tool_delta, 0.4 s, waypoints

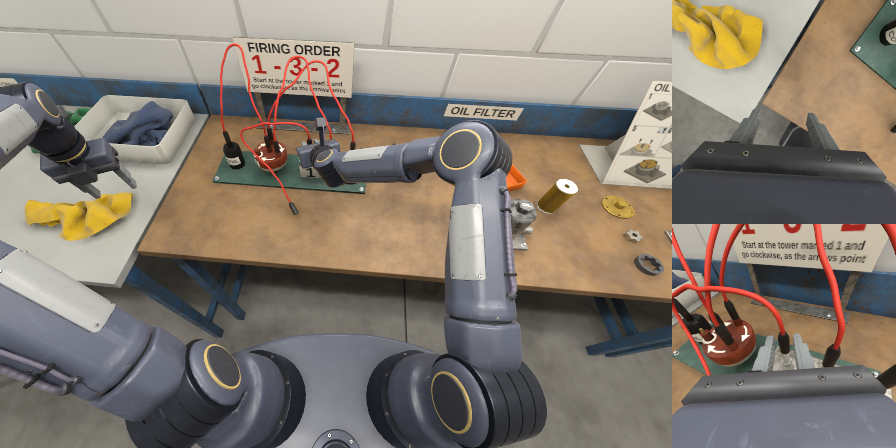R -76 571 662, -31 42 85, 94 0 34, 26. L -509 492 426, -6 99 14, 92 0 39, 66. Base. Head 0 56. Camera 700, 0 83 55, 100 0 0

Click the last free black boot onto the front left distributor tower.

R499500484 L483572512501499496500 B500500500
